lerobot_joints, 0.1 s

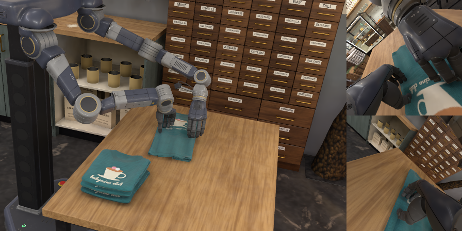R joints 14 53 -64 61 80 -72 -64, 501 31 816, 0 2 -100, -14 99 2, 36, tips 15 24 124, 21 73 125, 4 76 124, -13 72 122, -28 74 109. L joints 9 69 -72 27 102 -66 -77, 632 47 817, 0 -1 -100, -14 99 -1, 35, tips 15 -24 123, 21 -73 125, 4 -75 125, -12 -72 121, -28 -74 110. Torso joints 568. Base. Camera 897 -1461 1642, -20 87 -44, 96 27 9
{"right_j1.pos": 13.6, "right_j2.pos": 53.4, "right_j3.pos": -64.4, "right_j4.pos": 61.4, "right_j5.pos": 80.0, "right_j6.pos": -72.2, "right_j7.pos": -64.4, "right_grip.pos": 38, "right_thumb_x.pos": 15.5, "right_thumb_y.pos": 23.5, "right_thumb_z.pos": 123.7, "right_index_x.pos": 20.9, "right_index_y.pos": 73.3, "right_index_z.pos": 125.2, "right_middle_x.pos": 4.2, "right_middle_y.pos": 75.8, "right_middle_z.pos": 124.5, "right_ring_x.pos": -12.7, "right_ring_y.pos": 72.2, "right_ring_z.pos": 121.6, "right_little_x.pos": -28.1, "right_little_y.pos": 74.0, "right_little_z.pos": 109.2, "left_j1.pos": 8.5, "left_j2.pos": 68.8, "left_j3.pos": -72.2, "left_j4.pos": 26.6, "left_j5.pos": 102.4, "left_j6.pos": -65.7, "left_j7.pos": -76.9, "left_grip.pos": 37, "left_thumb_x.pos": 15.3, "left_thumb_y.pos": -24.0, "left_thumb_z.pos": 123.4, "left_index_x.pos": 20.6, "left_index_y.pos": -73.2, "left_index_z.pos": 124.6, "left_middle_x.pos": 4.0, "left_middle_y.pos": -74.9, "left_middle_z.pos": 124.5, "left_ring_x.pos": -12.4, "left_ring_y.pos": -71.7, "left_ring_z.pos": 121.4, "left_little_x.pos": -27.8, "left_little_y.pos": -73.5, "left_little_z.pos": 109.6, "t1.pos": 568.0, "forward.pos": 0.0, "left.pos": 0.0, "turn_left.pos": 0.0}

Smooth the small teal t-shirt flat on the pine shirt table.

{"right_j1.pos": 13.5, "right_j2.pos": 53.1, "right_j3.pos": -64.5, "right_j4.pos": 60.9, "right_j5.pos": 80.0, "right_j6.pos": -72.0, "right_j7.pos": -64.8, "right_grip.pos": 22, "right_thumb_x.pos": 16.5, "right_thumb_y.pos": 34.5, "right_thumb_z.pos": 121.7, "right_index_x.pos": 20.9, "right_index_y.pos": 66.3, "right_index_z.pos": 124.2, "right_middle_x.pos": 4.2, "right_middle_y.pos": 70.8, "right_middle_z.pos": 124.5, "right_ring_x.pos": -12.7, "right_ring_y.pos": 69.2, "right_ring_z.pos": 121.6, "right_little_x.pos": -27.1, "right_little_y.pos": 71.0, "right_little_z.pos": 109.2, "left_j1.pos": 8.2, "left_j2.pos": 68.7, "left_j3.pos": -72.0, "left_j4.pos": 25.9, "left_j5.pos": 102.6, "left_j6.pos": -65.8, "left_j7.pos": -77.4, "left_grip.pos": 30, "left_thumb_x.pos": 16.0, "left_thumb_y.pos": -28.4, "left_thumb_z.pos": 123.1, "left_index_x.pos": 20.7, "left_index_y.pos": -70.8, "left_index_z.pos": 125.2, "left_middle_x.pos": 4.0, "left_middle_y.pos": -72.8, "left_middle_z.pos": 125.1, "left_ring_x.pos": -12.4, "left_ring_y.pos": -70.4, "left_ring_z.pos": 121.4, "left_little_x.pos": -27.8, "left_little_y.pos": -72.2, "left_little_z.pos": 109.7, "t1.pos": 567.6, "forward.pos": 0.0, "left.pos": 0.1, "turn_left.pos": 0.0}
